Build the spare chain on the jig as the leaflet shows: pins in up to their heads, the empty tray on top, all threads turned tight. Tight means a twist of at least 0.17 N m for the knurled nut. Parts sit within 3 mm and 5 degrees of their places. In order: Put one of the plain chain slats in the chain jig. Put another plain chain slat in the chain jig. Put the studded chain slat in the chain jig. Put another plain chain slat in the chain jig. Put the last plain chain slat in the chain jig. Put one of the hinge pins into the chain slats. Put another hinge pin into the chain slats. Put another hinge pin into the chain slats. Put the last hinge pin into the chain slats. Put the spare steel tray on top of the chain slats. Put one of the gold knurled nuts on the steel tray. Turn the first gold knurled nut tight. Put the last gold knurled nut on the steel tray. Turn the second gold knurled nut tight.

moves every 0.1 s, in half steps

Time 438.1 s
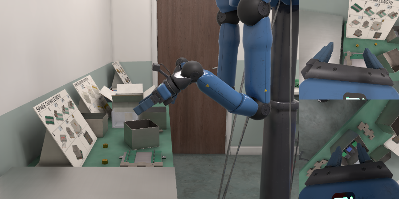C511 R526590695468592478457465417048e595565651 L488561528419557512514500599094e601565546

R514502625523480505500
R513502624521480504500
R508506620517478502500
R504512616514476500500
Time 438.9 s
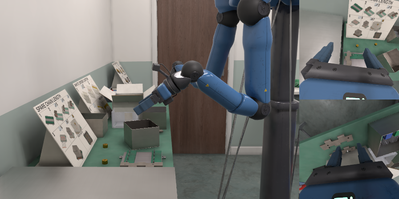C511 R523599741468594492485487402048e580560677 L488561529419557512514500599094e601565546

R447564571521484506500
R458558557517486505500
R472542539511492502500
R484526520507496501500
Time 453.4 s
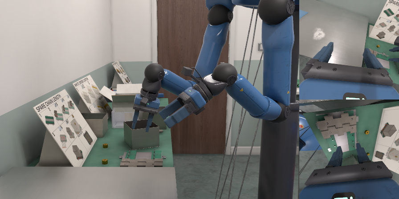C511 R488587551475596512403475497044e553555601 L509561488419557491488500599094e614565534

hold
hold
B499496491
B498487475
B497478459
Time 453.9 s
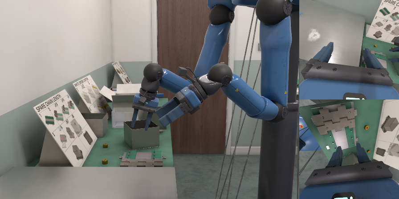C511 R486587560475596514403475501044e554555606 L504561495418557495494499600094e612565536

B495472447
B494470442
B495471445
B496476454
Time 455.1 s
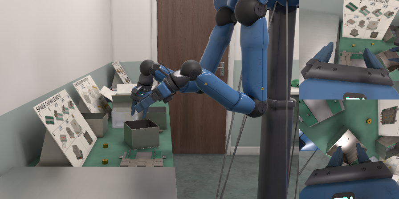C511 R484587605479596518406475522044e560555636 L488561538419557512514500599094e601565555

hold
hold
hold
R500490503
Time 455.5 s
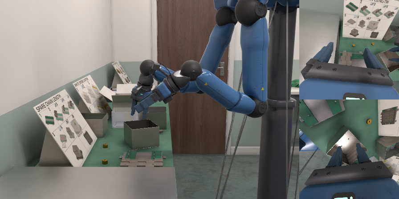C511 R484587604479596518406475522044e560555636 L488561537419557512514500599094e601565555

R502478510499502501500
R505464524497504506500
R510454542495508511500
R514452567492512517500
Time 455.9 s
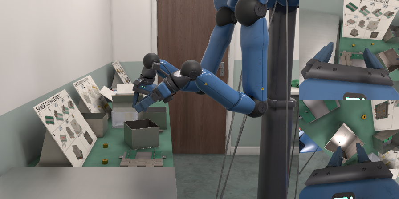C511 R485580609475595516408471525044e562556638 L488561537419557512514500599094e601565555

R517452587491516522500
R522462600491520519500
R525474608492522514500
R526486612493522510500
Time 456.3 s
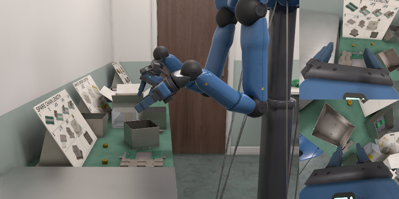C511 R491571634463592513418461543044e572562649 L488561537419557512514500599094e601565555

R526494612493522507500
R526498612492522509500
R525500614491522513500
R525498614488522516500
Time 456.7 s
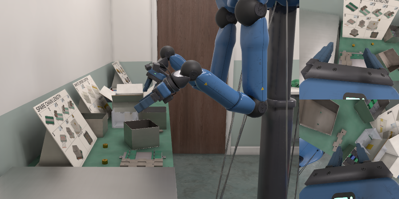C511 R496570659457590513430459558044e584565657 L488561537419557512514500599094e601565555

R525498614488520516500
R526498612488520516500
R526498612488520516500
R525500614488520516500
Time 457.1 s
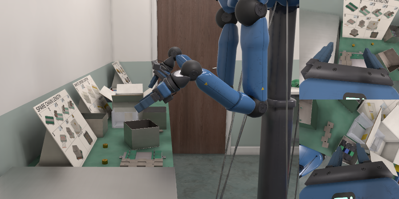C511 R502570684448585510445458572044e595565659 L488561537419557512514500599094e601565555

R524500612486520515500
R524498612486520515500
R525498614486518515500
R525500614486518515500
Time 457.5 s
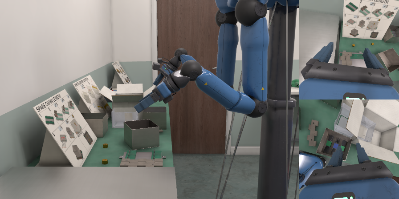C511 R508569709440580509461462584044e595565659 L488561537419557512514500599094e601565555

R525498614484518515500
R525498614484518515500
R525502611484518515500
R522518603484516515500
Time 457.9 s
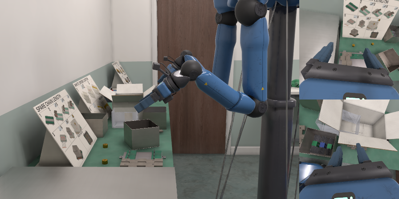C511 R514570734432573507477470593044e590565668 L488561537419557512514500599094e601565555

R520536590482516513500
R517560576482516513500
R513580565482516513500
R510592556482516513500
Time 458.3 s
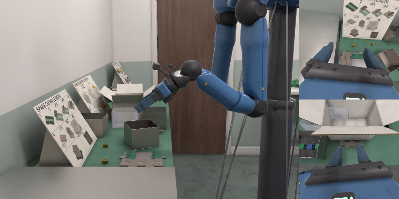C511 R518584751425566505491483598044e590564674 L488561537419557512514500599094e601565555

R509598552481516512500
R507598548481514512500
R501592545483512512500
R487580537486510509500
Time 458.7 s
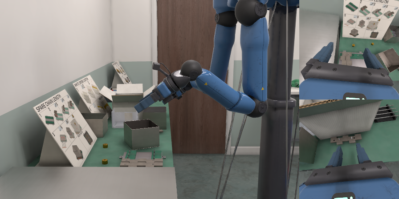C511 R518605761419559504502497600044e589562682 L488561537419557512514500599094e601565555

R471564525490506505500
R459546511496504502500
R455530501
R465518500
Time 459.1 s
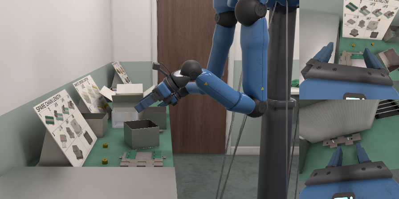C511 R511614764418557504505500600044e585559689 L488561537419557512514500599094e601565555

R479510499
R490504499
hold
hold
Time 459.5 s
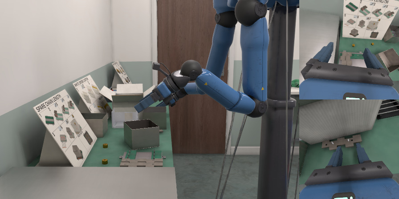C511 R508615764418557504505500600044e584559690 L488561537419557512514500599094e601565555

hold
R493502499
R486506500
R477512501
R470516500
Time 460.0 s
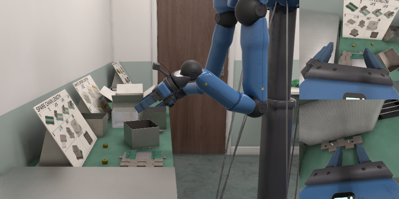C511 R505617764418558504504500600044e582558692 L488561537419557512514500599094e601565555

R472520501
R477520501500498500500
R487516502
R497510500
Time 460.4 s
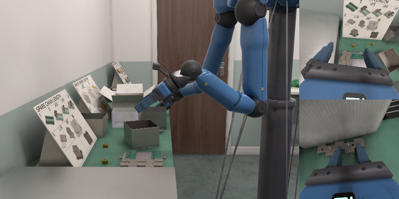C511 R500621765418557503504500600044e579556696 L488561537419557512514500599094e601565555

hold
R500500500
R500500500500500500460
R500500500500500500460
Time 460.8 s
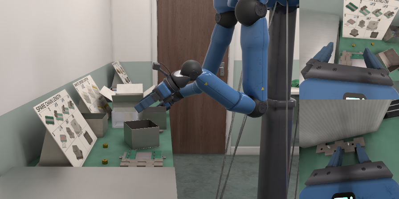C511 R500622764418557503504500600044e578556696 L488561537419557512514500599094e601565555

R500500500500500500460
hold
R500498500500500500468
hold
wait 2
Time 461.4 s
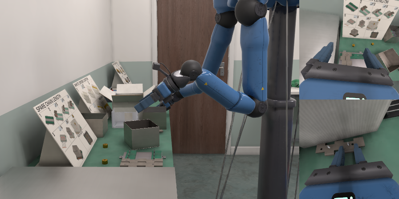C511 R500622764418558503504500600031e579556696 L488561537419557512514500599094e601565555

R503494500
R507486498
R517478499
R530474498
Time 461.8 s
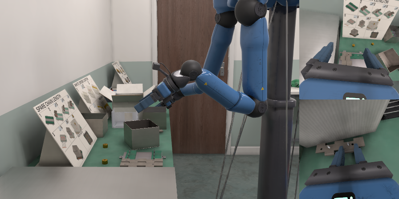C511 R503618764418558503504500600031e580557694 L488561537419557512514500599094e601565555

R544472497
R552472497
R557474498
R558480499
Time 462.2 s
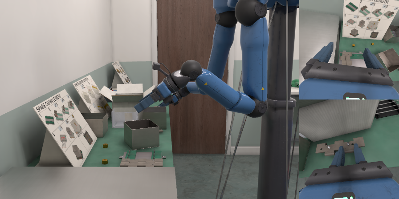C511 R514613764418557503504500600031e586560688 L488561537419557512514500599094e601565555

R558494502
R555510508
R537522510
R516526509
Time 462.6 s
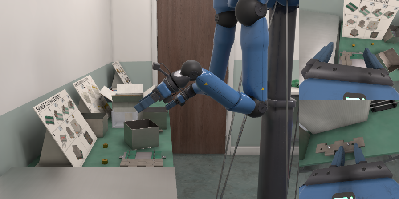C511 R524615765418557503504500600031e589560688 L488561537419557512514500599094e601565555

R496524507
R482518505
R483512501
R492508500
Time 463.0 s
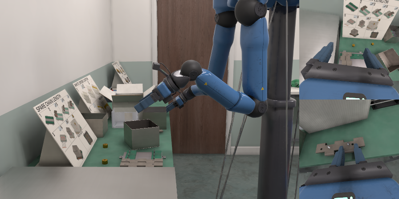C511 R522619766418557503504500600031e588559691 L488561537419558512514500599094e601565555

hold
hold
hold
hold
R500502500
